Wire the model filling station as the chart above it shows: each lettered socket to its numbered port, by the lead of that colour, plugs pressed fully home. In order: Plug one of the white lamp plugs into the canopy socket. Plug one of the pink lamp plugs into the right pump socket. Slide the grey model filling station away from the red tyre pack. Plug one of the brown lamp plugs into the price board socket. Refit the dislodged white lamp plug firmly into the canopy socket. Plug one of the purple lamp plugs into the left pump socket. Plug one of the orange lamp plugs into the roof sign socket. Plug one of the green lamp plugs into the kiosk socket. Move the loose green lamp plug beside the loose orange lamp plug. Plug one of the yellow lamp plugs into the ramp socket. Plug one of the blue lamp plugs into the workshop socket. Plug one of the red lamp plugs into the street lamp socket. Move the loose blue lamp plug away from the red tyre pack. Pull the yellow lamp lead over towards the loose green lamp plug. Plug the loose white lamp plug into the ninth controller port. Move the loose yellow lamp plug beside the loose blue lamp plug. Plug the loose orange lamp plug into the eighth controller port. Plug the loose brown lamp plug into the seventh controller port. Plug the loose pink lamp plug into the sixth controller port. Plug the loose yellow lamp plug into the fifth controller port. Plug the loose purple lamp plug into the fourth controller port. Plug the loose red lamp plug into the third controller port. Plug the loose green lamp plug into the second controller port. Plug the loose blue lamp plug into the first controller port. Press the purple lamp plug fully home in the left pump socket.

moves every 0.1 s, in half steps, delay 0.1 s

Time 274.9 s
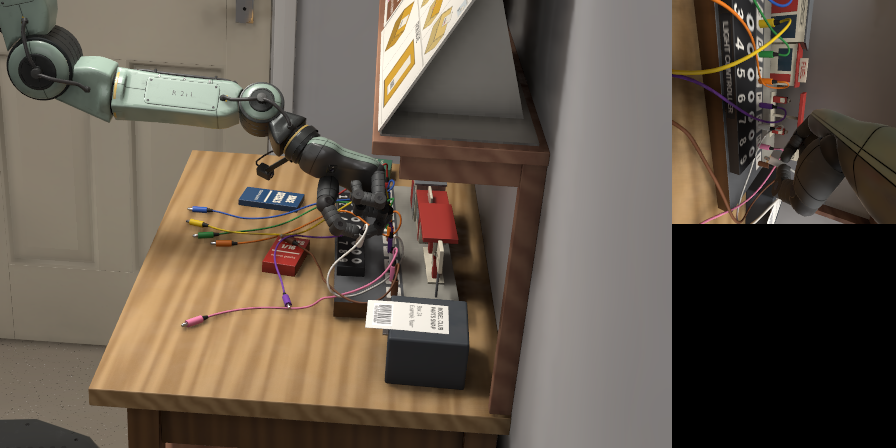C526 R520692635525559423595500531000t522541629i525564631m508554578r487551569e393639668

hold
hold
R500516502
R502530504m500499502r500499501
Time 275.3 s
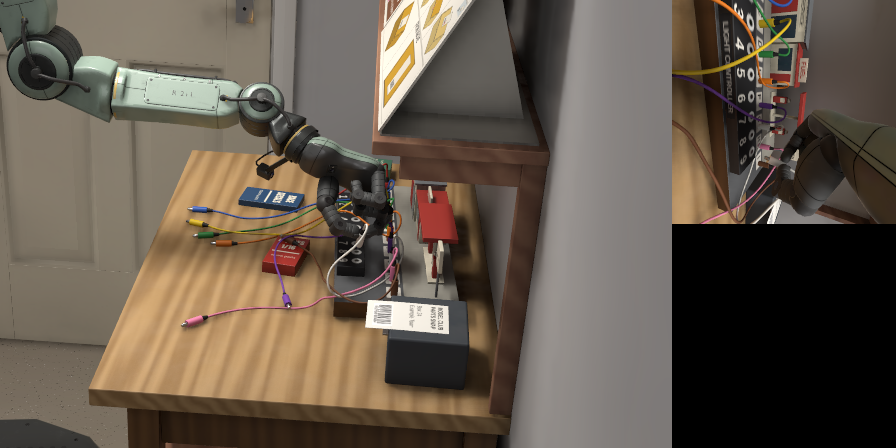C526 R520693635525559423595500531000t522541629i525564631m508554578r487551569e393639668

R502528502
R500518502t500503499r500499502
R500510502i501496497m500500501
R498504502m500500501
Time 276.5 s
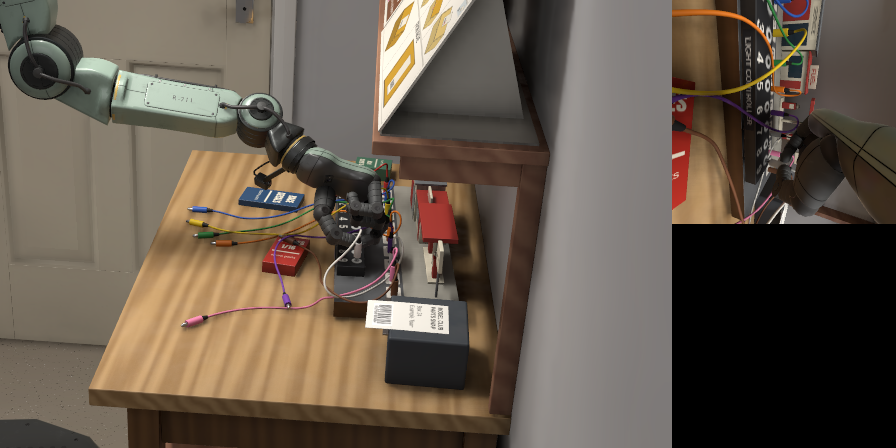C526 R519698638525559423595500531000t521541629i525564631m508553580r487550571e393639669

Ri501495497
Rt501506497i501494497m500501498r500501498
Rt501507497m500500498
Ri501493496
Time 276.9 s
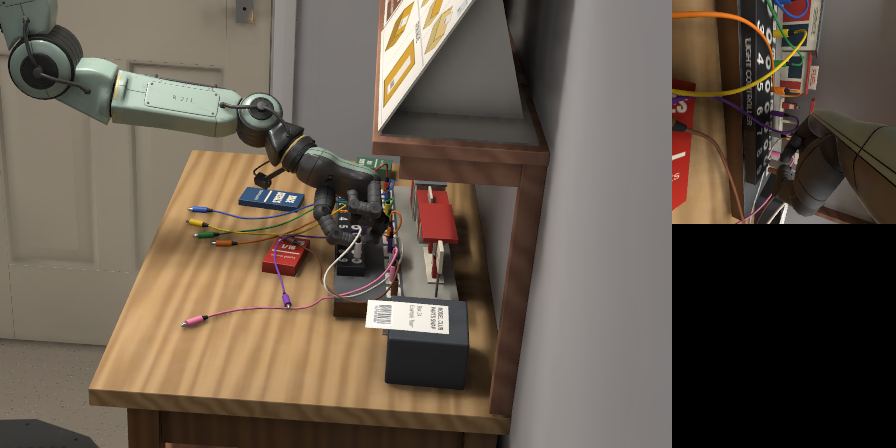C526 R519698638525559423595500531000t521541629i525565632m508554577r487552568e393639669

Rm500500499r500500499
hold
hold
R498502502t502512494i503488492m500500502r500499501
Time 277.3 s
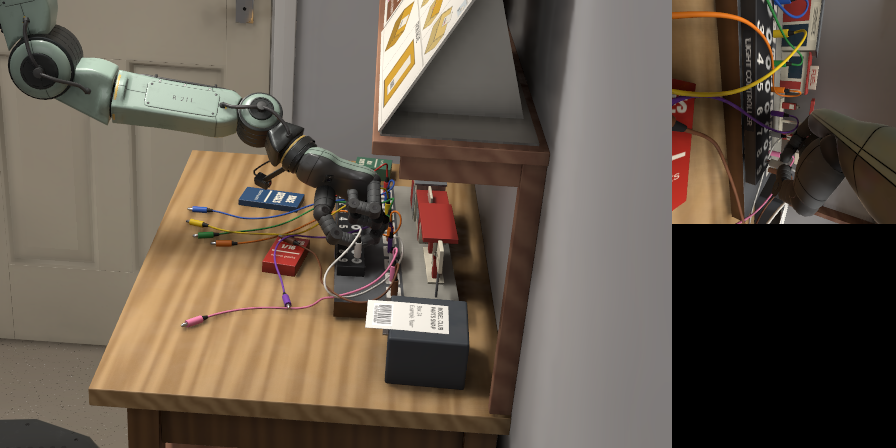C526 R519698638525559423595500531000t521541629i525565632m508554576r487552568e393639669

Rt503519490i504482488
R498504502t504522487i505479485m500500501r500500501
Rm500500499r500501500
R498506502t504523487r500501499
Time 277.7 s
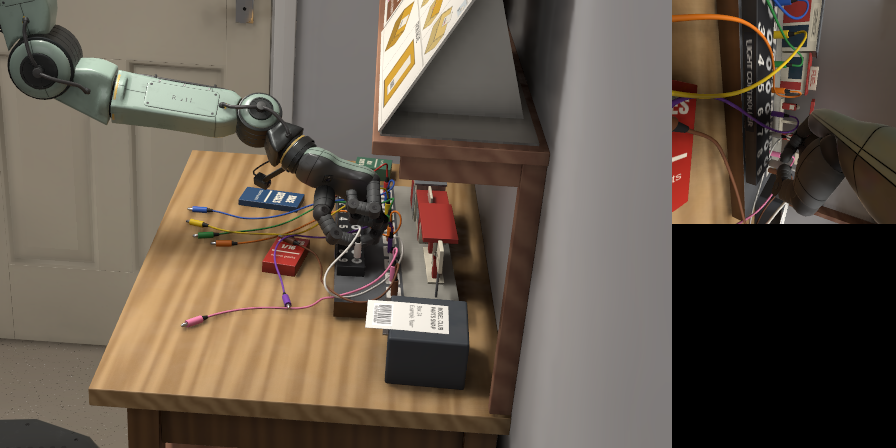C526 R519698638525559423595500531000t522542629i525565632m508554577r487551569e393639669

R498508500
R498508500
R496508500
hold
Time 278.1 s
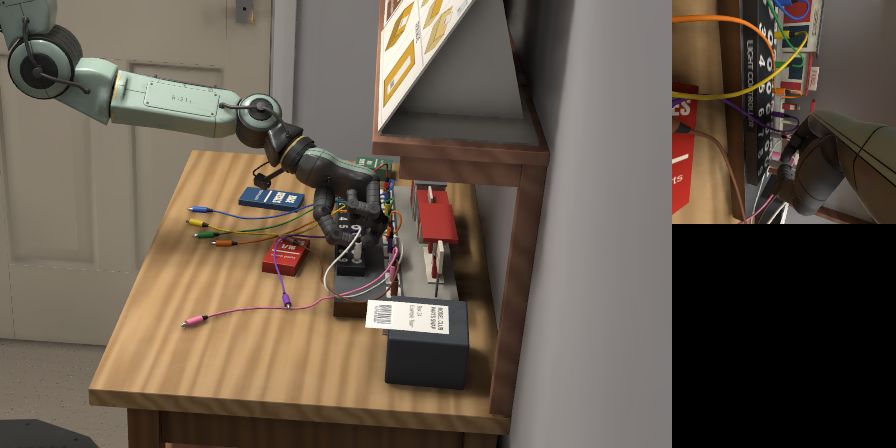C526 R519698639525559423595500531000t521542629i525565632m508554576r487552568e393639669

R498508498
hold
hold
hold
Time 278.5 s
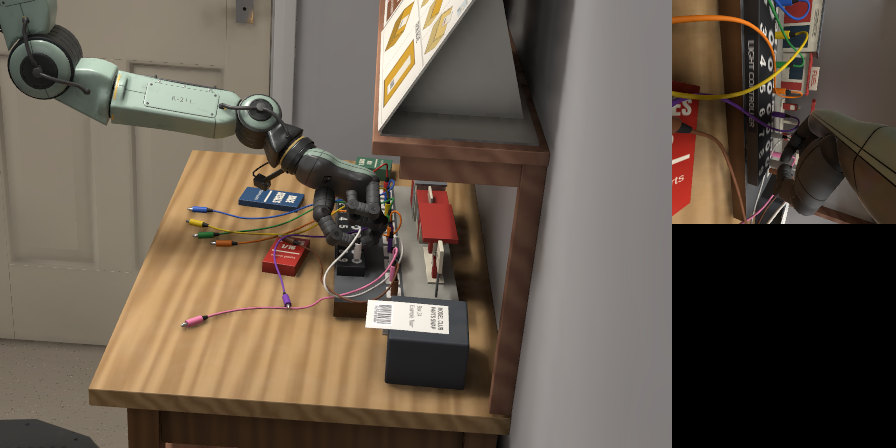C526 R518698639525559423595500531000t521542629i525565632m508554576r487552568e393639669

hold
hold
hold
hold
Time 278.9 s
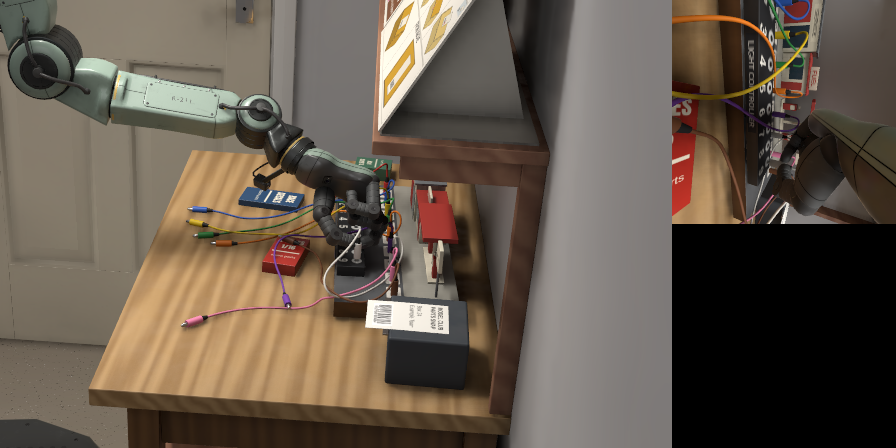C526 R519698639525559423595500531000t521542629i525565632m508554576r487552568e393639669

hold
hold
hold
hold
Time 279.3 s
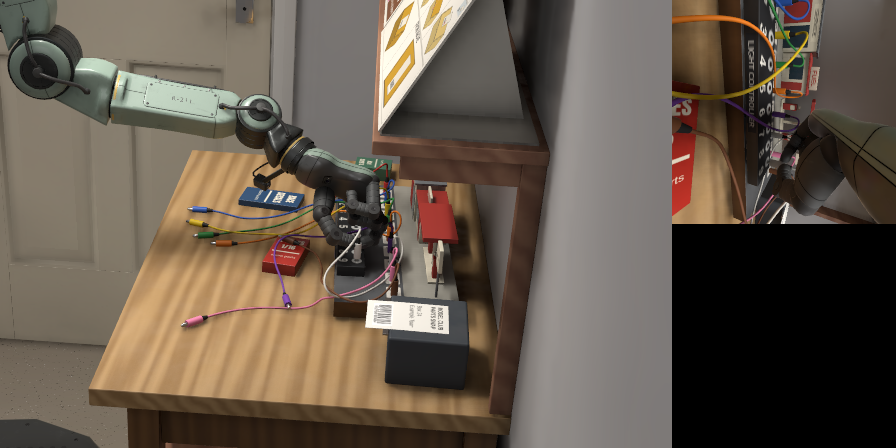C526 R519698639525559423595500531000t521542629i525565632m508554576r487552568e393639669

hold
hold
hold
hold
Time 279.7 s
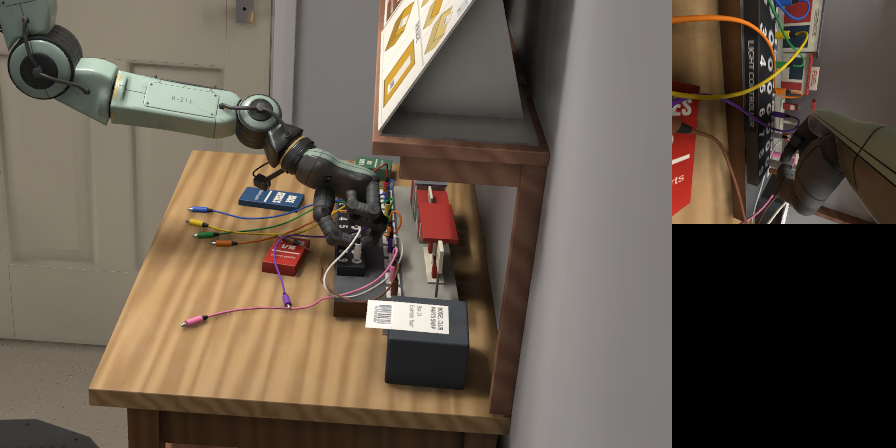C526 R519698639525559423595500531000t521542629i525565632m508554576r487552568e393639669

hold
hold
hold
hold
hold
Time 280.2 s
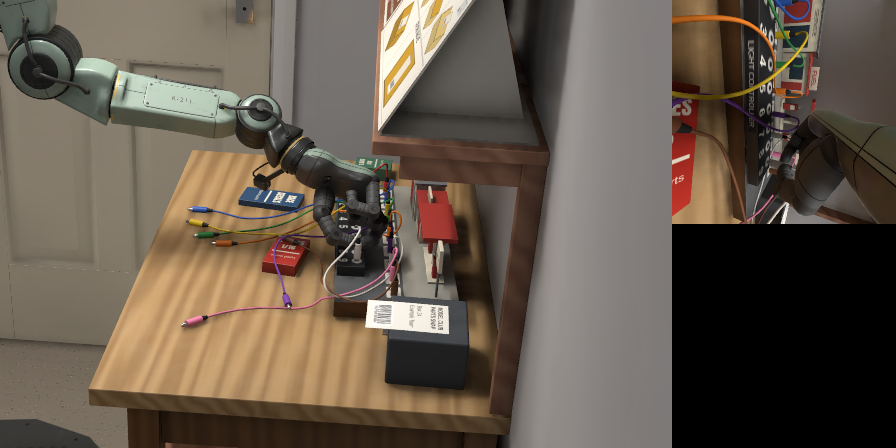C526 R519698639525559423595500531000t521542629i525565632m508554576r487552568e393639669

hold
hold
hold
hold
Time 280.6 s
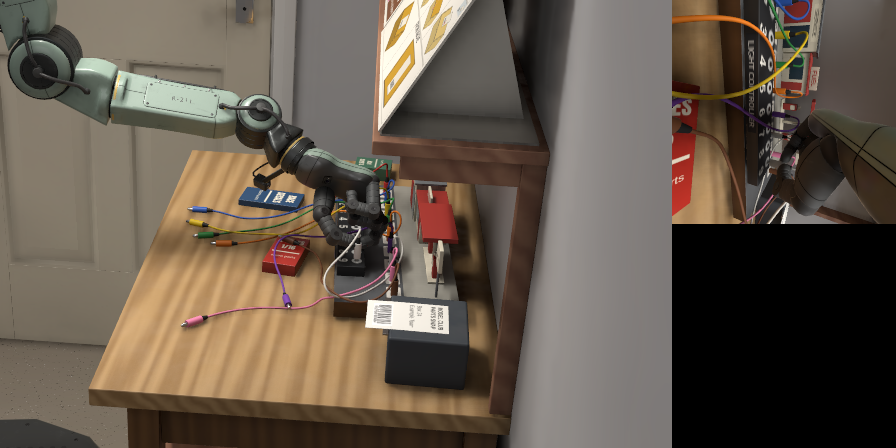C526 R519698639525559423595500531000t521542629i525565632m508554576r487552568e393639669

hold
hold
hold
hold
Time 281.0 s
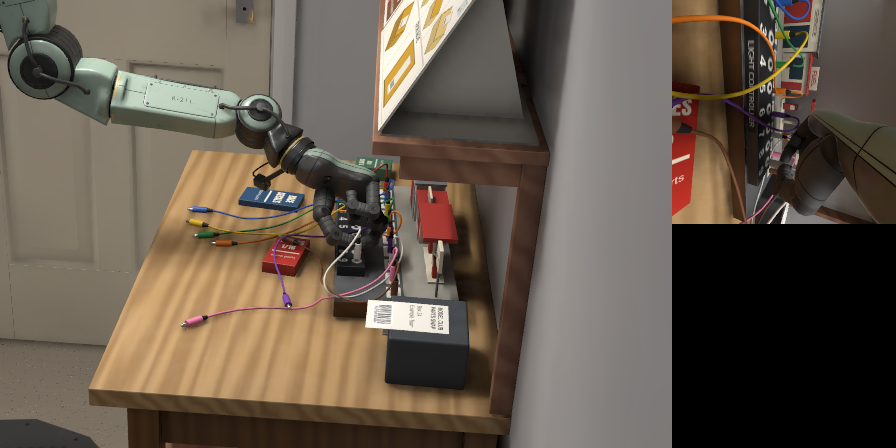C526 R519698639525559423595500531000t521542629i525565632m508554576r487552568e393639669

hold
hold
hold
hold
hold
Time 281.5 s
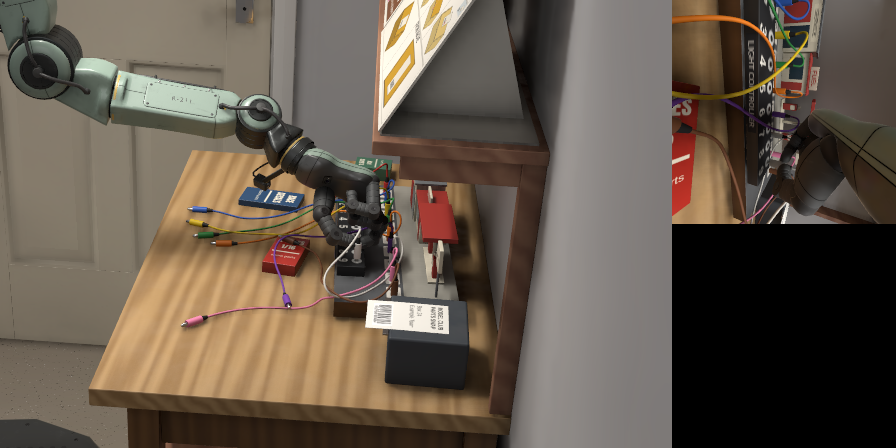C526 R519698639525559423595500531000t521542629i525565632m508554576r487552568e393639669

hold
hold
hold
hold
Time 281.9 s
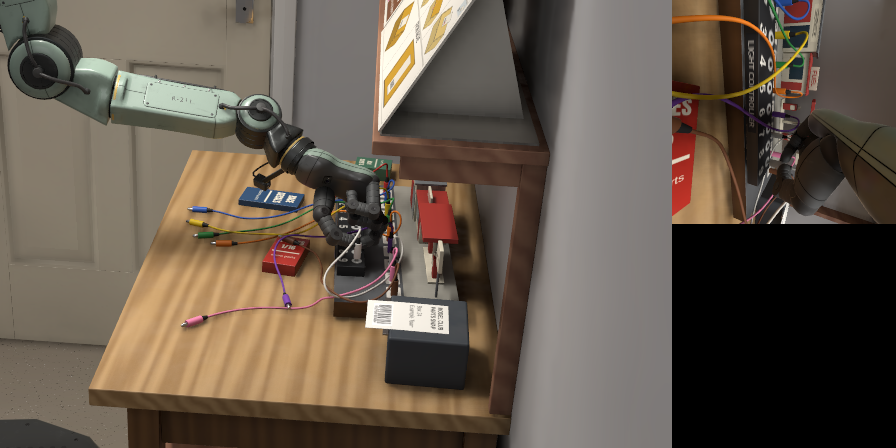C526 R519698639525559423595500531000t521542629i525565632m508554576r487552568e393639669

hold
hold
hold
hold
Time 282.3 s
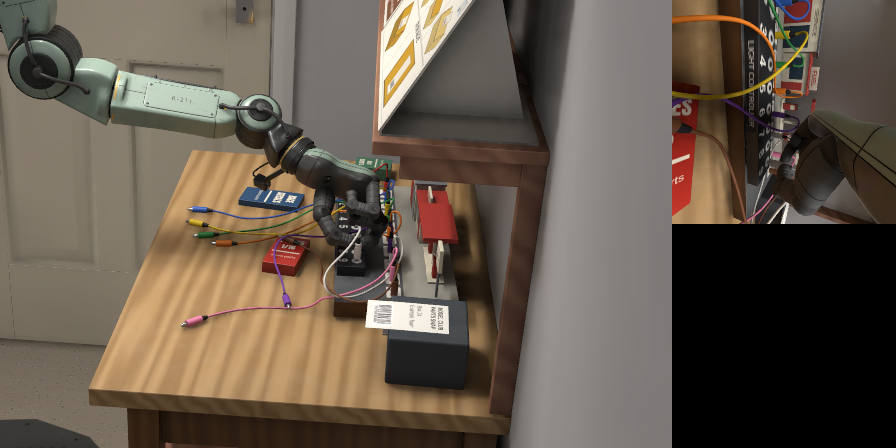C526 R519698639525559423595500531000t521542629i525565632m508554576r487552568e393639669

hold
hold
hold
hold
hold
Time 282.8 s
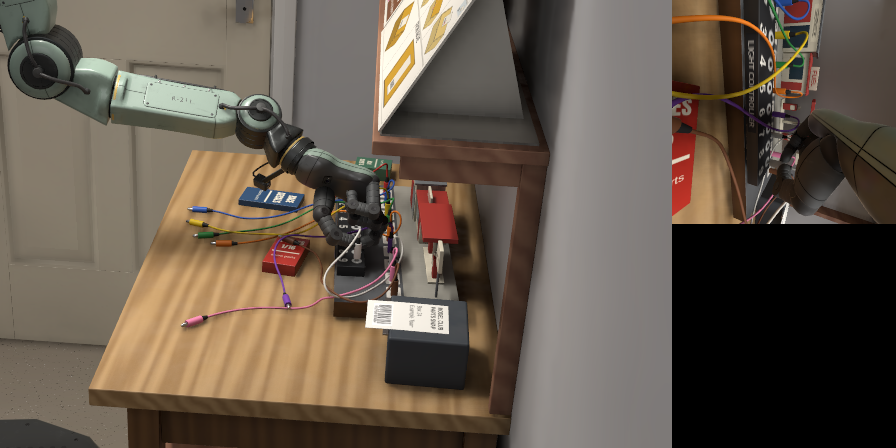C526 R519698639525559423595500531000t521542629i525565632m508554576r487552568e393639669

hold
hold
hold
hold
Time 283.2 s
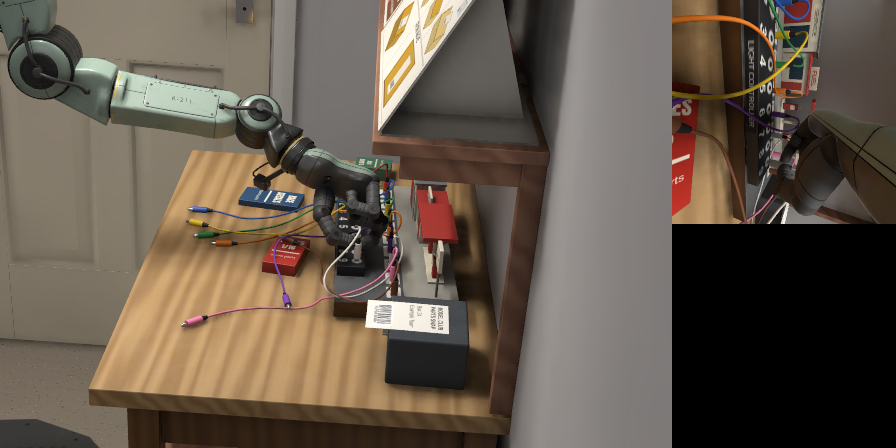C526 R519698639525559423595500531000t521542629i525565632m508554576r487552568e393639669

hold
hold
hold
hold
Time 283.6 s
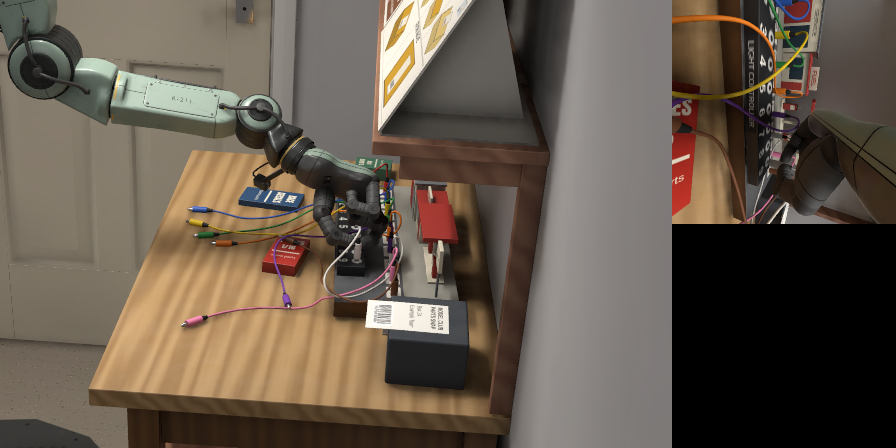C526 R519698639525559423595500531000t521542629i525565632m508554576r487552568e393639669

hold
hold
R496508500
hold
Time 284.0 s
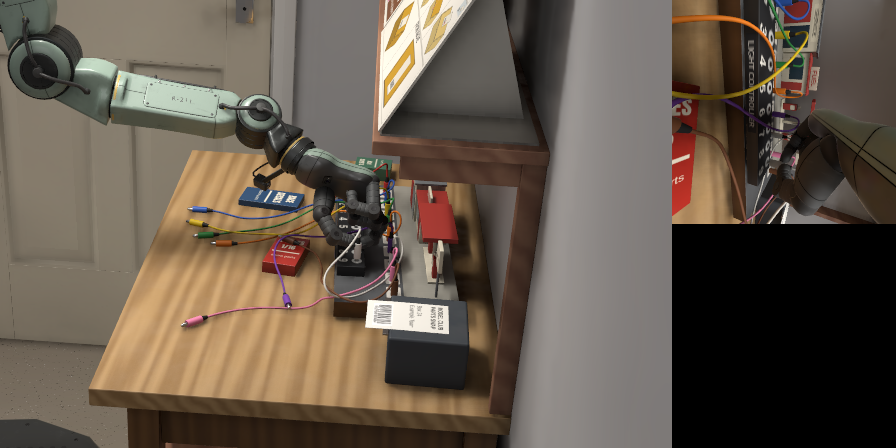C526 R519698639525559423595500531000t521542629i525565632m508554576r487552568e393639669

R494512498
R494516498
R492520498
R492522498
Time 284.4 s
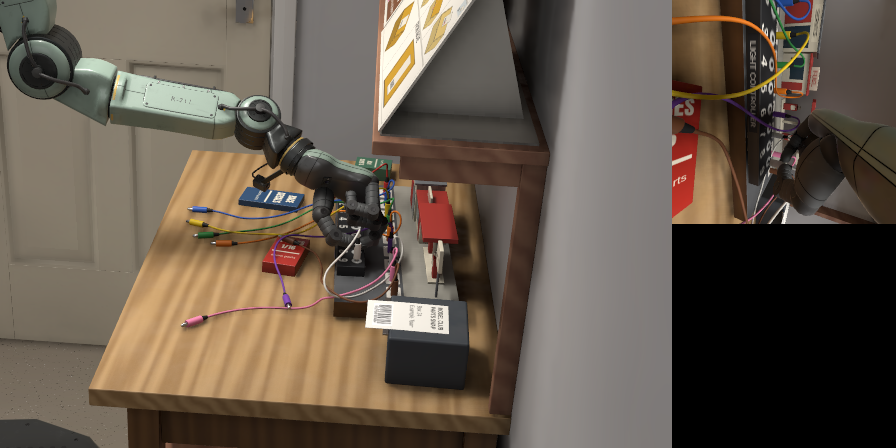C526 R518699639525558423595499531000t521543629i525565632m508554576r487552568e393639669

R492522498
R494516496
hold
hold
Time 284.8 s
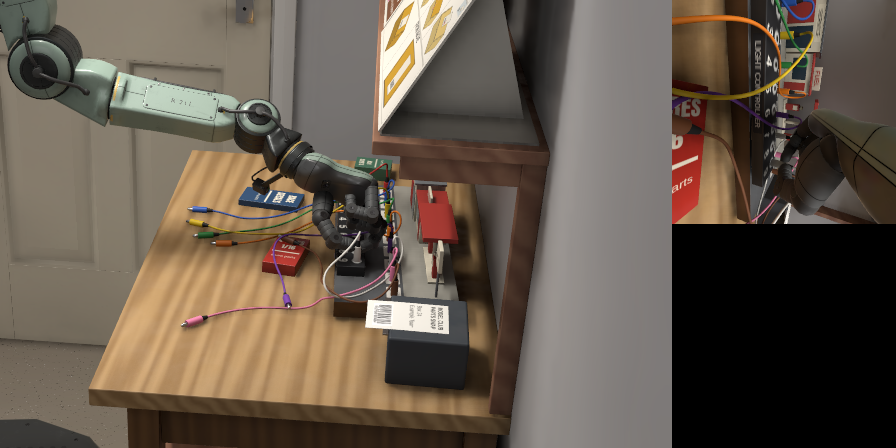C526 R518700639526559423595499531000t520543629i524566633m508554576r487552568e393639669

hold
hold
hold
hold
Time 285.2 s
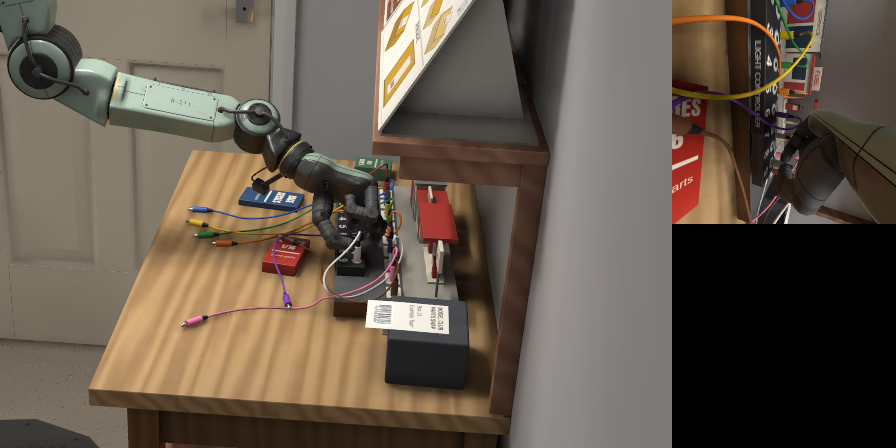C526 R518700639526559423595499531000t520543629i524566633m508554576r487552568e393639669

hold
hold
hold
hold
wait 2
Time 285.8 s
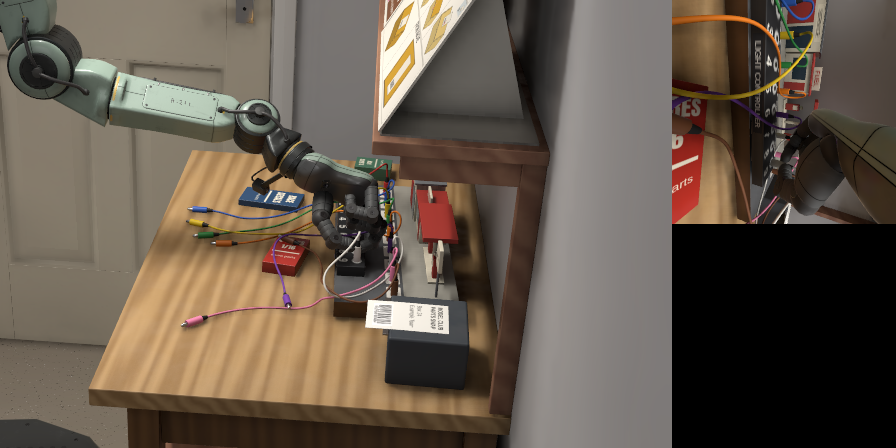C526 R518700639526559423595499531000t520543629i524566633m508554576r487552568e393639669

hold
hold
hold
hold
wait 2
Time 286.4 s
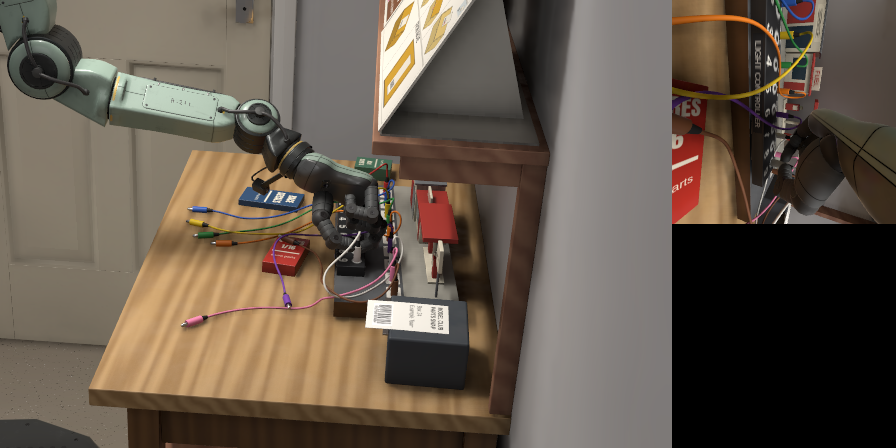C526 R518700638526559423595499531000t520543629i524566633m508554576r487552568e393639669

hold
R494514498i506477483m500500499
R496508500t504518490i504481486m500500501r500499501
R500502500500500500500t503504496i501497494m500499506r500498505
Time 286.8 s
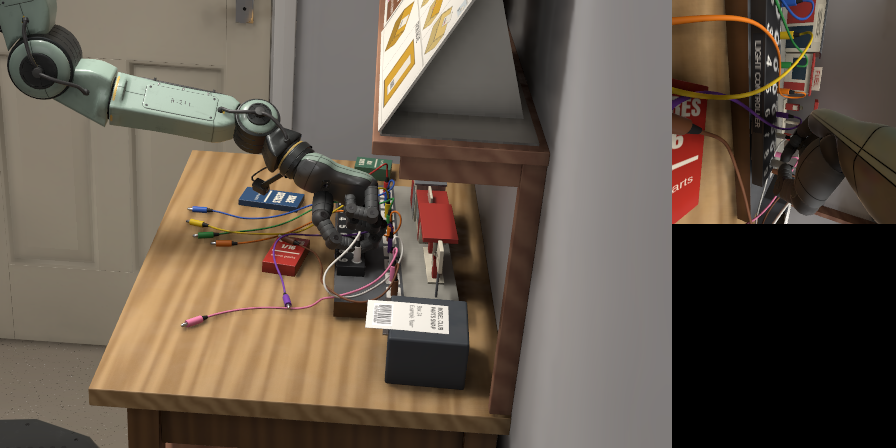C526 R518700638526559423595499531000t520543629i524566633m508554576r487552568e393639669

Rt502491500i498514498m500498509r500500508
R500500502t502486500i498518498m500500507r500498510
R498492506t501484502i498520500m500500504
R498486510t500491500i498514499m500500505r500498504
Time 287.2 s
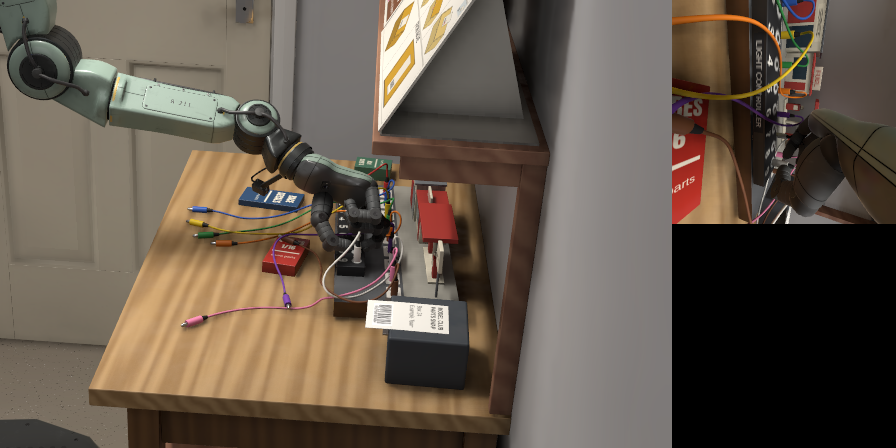C526 R518700639526559423595499531014t522533628i523580630m508552585r487549577e392640669

R496482516t500497500i499509499m500500505
R494476522i500501500
R491468528i501496501
R489462532i501494501
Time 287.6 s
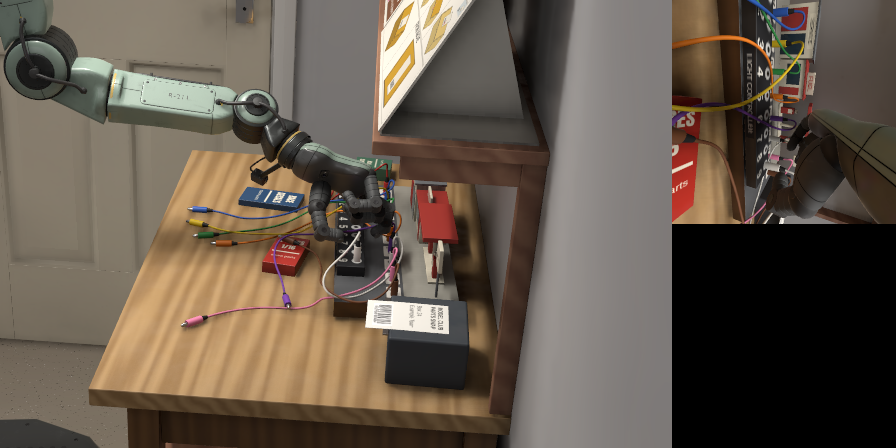C526 R517696642526559423595499531025t522528629i522590629m508552590r487548580e391640669

R487456538
R485452540i500498500
R475452538508496504500
R463456533516490508500
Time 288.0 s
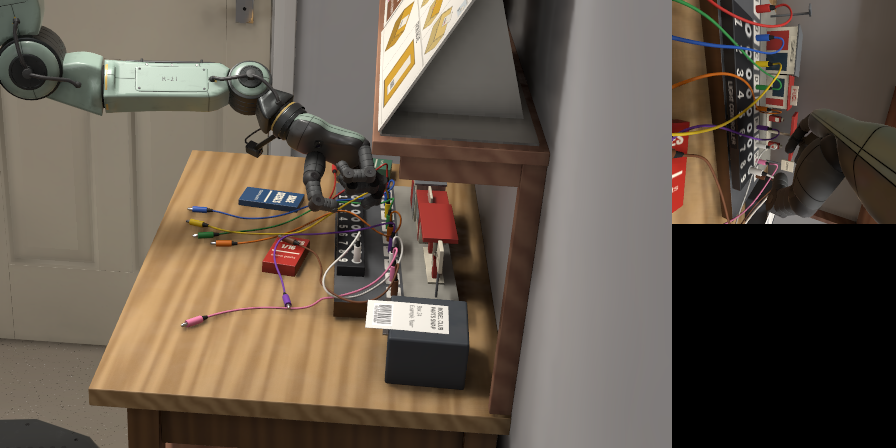C526 R513685652526559424595499532022t523528629i523585630m508553590r487548580e384641670

R455466529524486510500
R450478525530484511500
R448486523532482515500
R448496523532482517500
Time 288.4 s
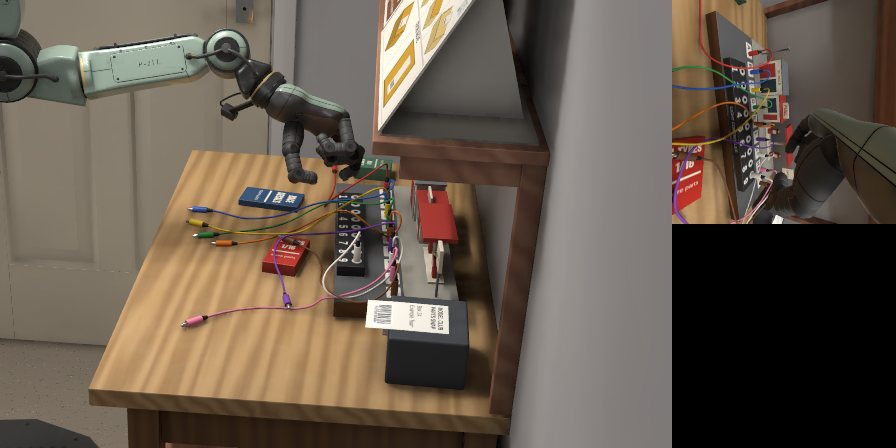C526 R503679659529575440591499542022t523528629i523584630m508553590r487548580e375642669

R450502523534482517500
R446508523536480521500
R440516525538476525500
R436522527541474529500
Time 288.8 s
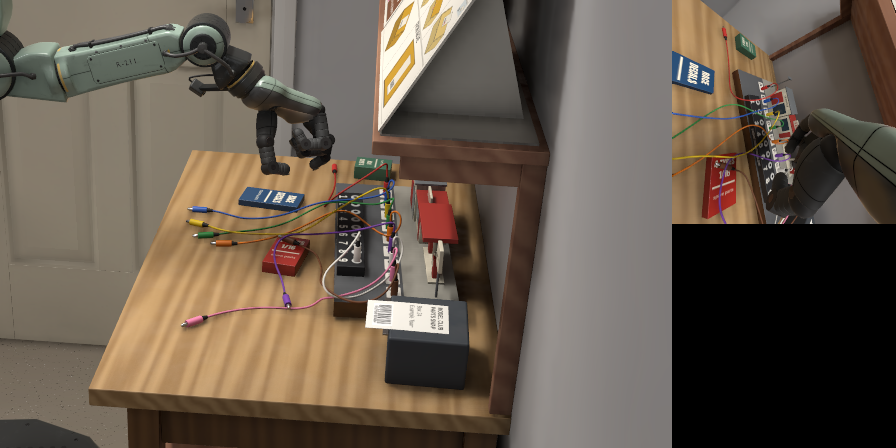C526 R492680664525589462584499554022t523528629i523584630m508553590r487548580e370642668

R432532527543472535500
R429542531543470541500
R427554533543470545500
R427562533539470545500
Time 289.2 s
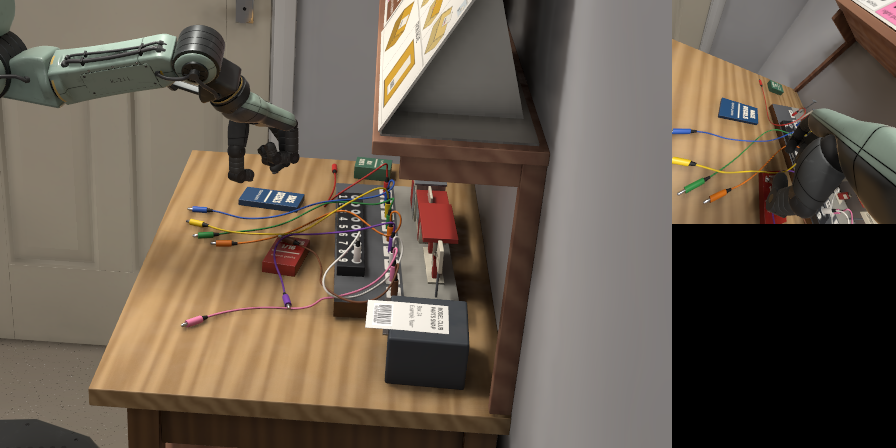C526 R474689674501600499568500573022t523528629i523584630m508553590r487548580e374642668

R437566529533474541500
R446564525525478536500
R460554521514486524500
R476542514508494514500
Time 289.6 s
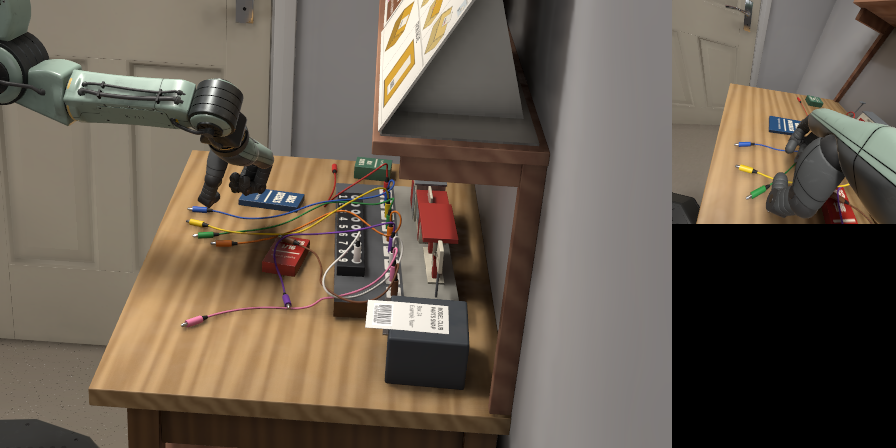C526 R460701680474595517554500584022t523528629i523584630m508553590r487548580e380641666

R486524508
R494510502
hold
hold
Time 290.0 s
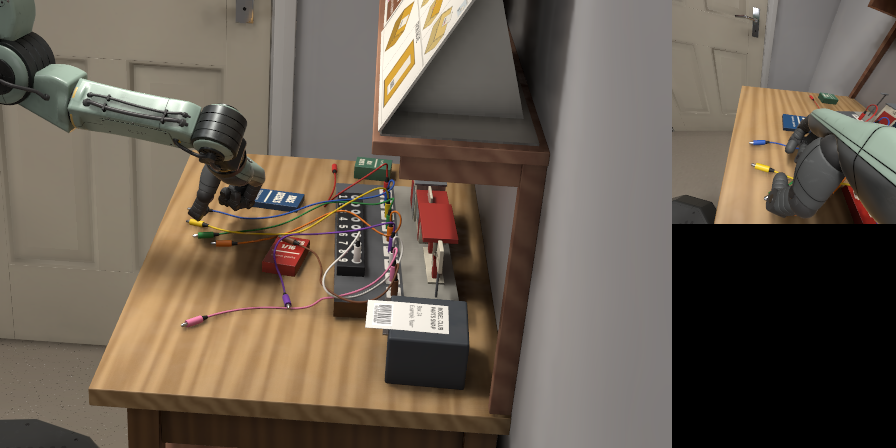C526 R457707683468593519552500585022t523528629i523584630m508553590r487548580e382641666

hold
hold
hold
hold
hold
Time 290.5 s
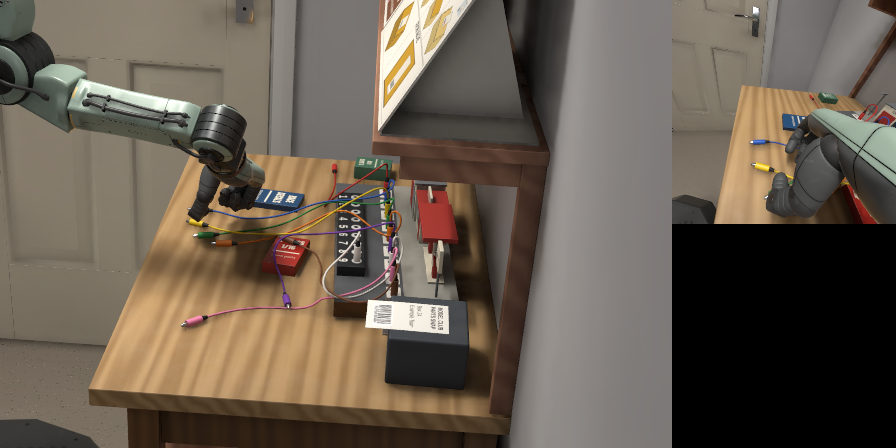C526 R457707683468593519552500585022t523528629i523584630m508553590r487548580e381641666

R492512508500502500500t500501500i500498500
R484526514500504500500t500504500i501495500
R480530516500506500500t500504500
R482530514500508500500t499504500i500495500
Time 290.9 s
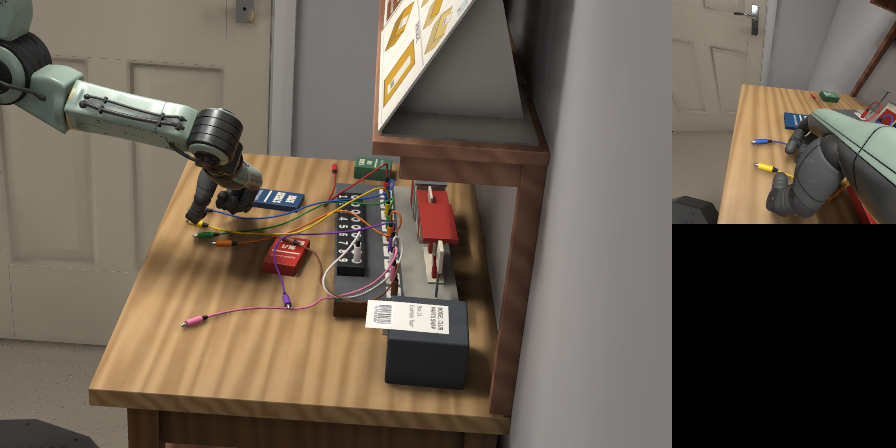C526 R455710684468593520553500585019t523529629i523582630m508553590r487548580e380641666

R488530510t500503500i500495500
R494528504t500502500i500495500
R498518500t500502500i501495500
Rt500503500i501495500
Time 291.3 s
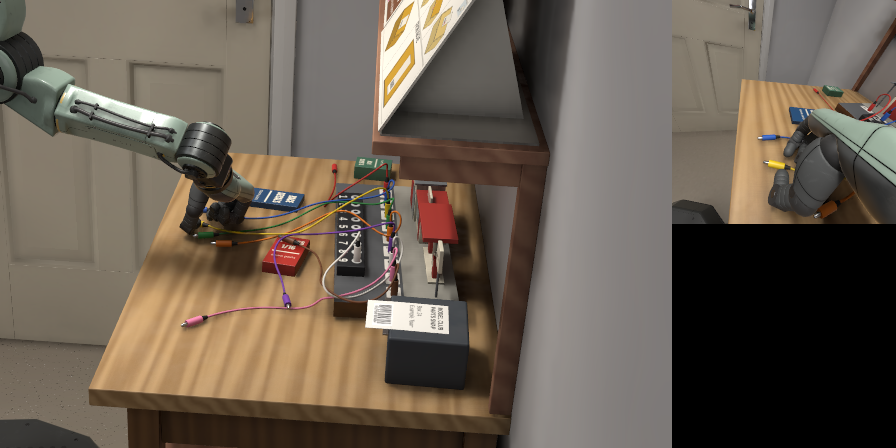C526 R452717686469593521556500583011t522534629i524575630m508553590r487548580e377642667

Rt500504500i501495500
Rt500504500i500495500
Rt500504500i500495500
Rt500503500i500495500
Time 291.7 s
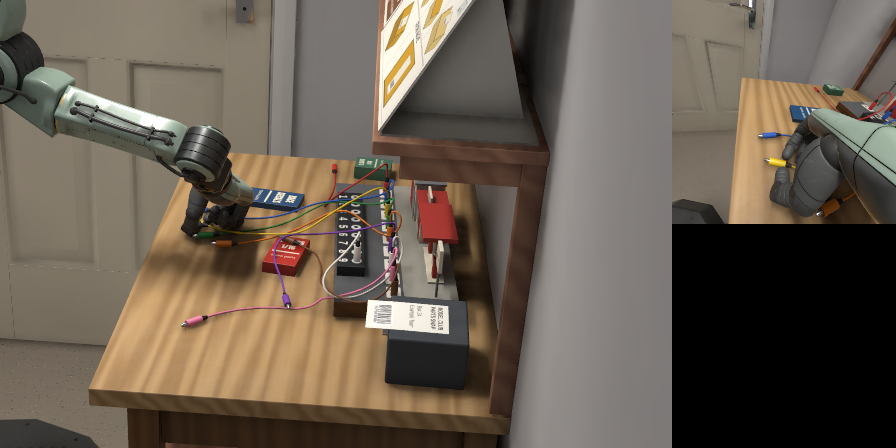C526 R452717686469593521556500583005t522537629i525570631m508553590r487548580e377642667

Rt500503500i501495500
Rt500504500i501495500
Rt500501499i500499499
Rt500503498i500498498m500500497r500500498
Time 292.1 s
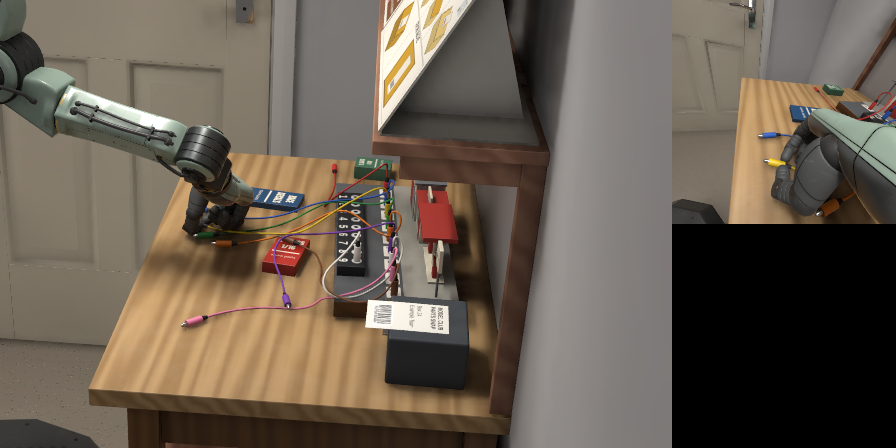C526 R452717686469593521556500583000t522540629i525565631m508553590r487548580e377642667

Rm500499496r500500496
Rt501505498i501496498
Rm500500496r500500496
Rm500500496r500500497
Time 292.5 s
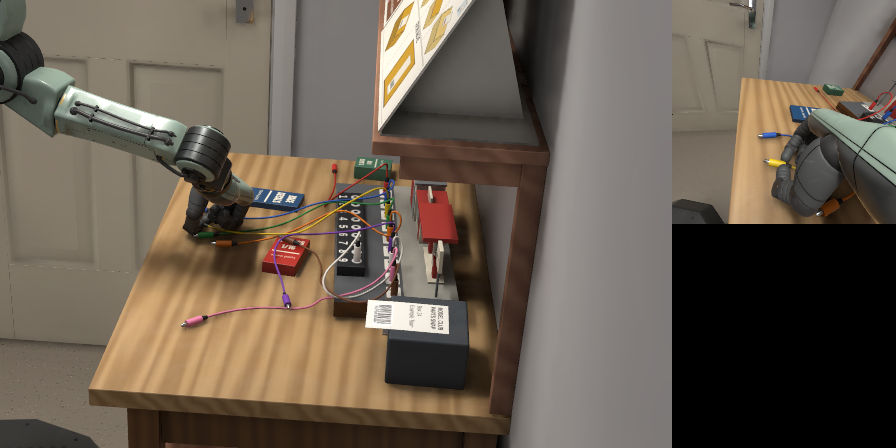C526 R452717686469593521556500583000t522541629i525565630m508552586r487548576e377642667

Rm500500496r500500497
Rm500500496r500501497
R500498502
R492490504m500501497r500501498
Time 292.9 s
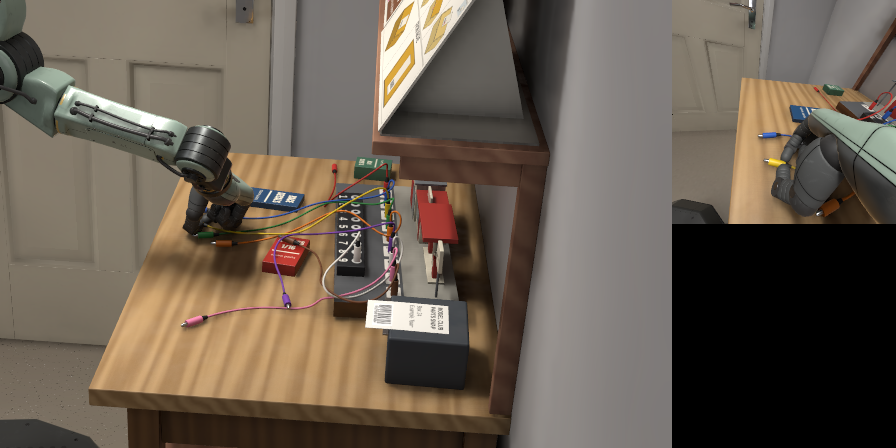C526 R452717686469593521556500583000t523541629i525565630m508552581r487549572e377642667

R484480510500498500500
R476472524500490500500m500501498r500501498
R471470541500480500500
R475478564500466502500
